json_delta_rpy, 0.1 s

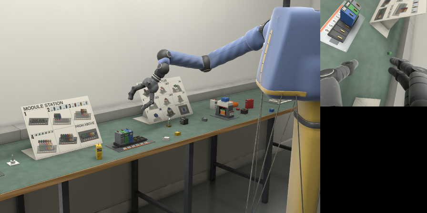R 892 -158 203, 59 12 -80, 77 -38 52, 85, tips 0 -54 176, 15 53 178, -15 53 178. Base. Camera 618 2420 853, 5 -97 -25, -100 -5 1

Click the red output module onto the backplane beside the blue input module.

{"arm": {"position": {"x": -6.7, "y": -22.9, "z": 3.0}, "rotation": {"roll": -3.0, "pitch": -0.4, "yaw": 2.0}}}
